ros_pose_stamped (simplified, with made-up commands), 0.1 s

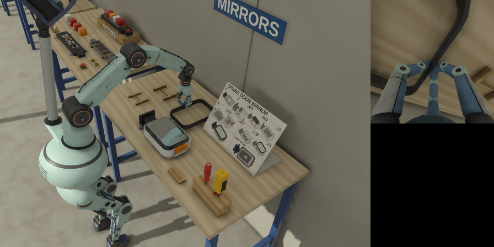R 588 -42 42, 0 0 -100, 4 100 0, 6, tips 0 -14 146, 6 7 144, -5 7 143. Base. Camera -393 -1263 1241, 48 59 -65, 79 -61 2
pose: {position: {x: 0.5879, y: -0.0420, z: 0.0418}, orientation: {x: 0.020, y: 1.000, z: 0.001, w: 0.002}}
gripper: {position: 0.0058}
thumb: {thumb_x: 0.0000, thumb_y: -0.0143, thumb_z: 0.1460}
index: {index_x: 0.0056, index_y: 0.0074, index_z: 0.1438}
middle: {middle_x: -0.0053, middle_y: 0.0074, middle_z: 0.1434}
base: {forward: 0.0000, left: 0.0000, turn_left: 0.000}

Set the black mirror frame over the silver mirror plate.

pose: {position: {x: 0.5825, y: -0.0435, z: 0.0828}, orientation: {x: 0.024, y: 1.000, z: -0.002, w: 0.006}}
gripper: {position: 0.0271}
thumb: {thumb_x: 0.0000, thumb_y: 0.0162, thumb_z: 0.1250}
index: {index_x: -0.0224, index_y: -0.0126, index_z: 0.1168}
middle: {middle_x: 0.0217, middle_y: -0.0126, middle_z: 0.1174}
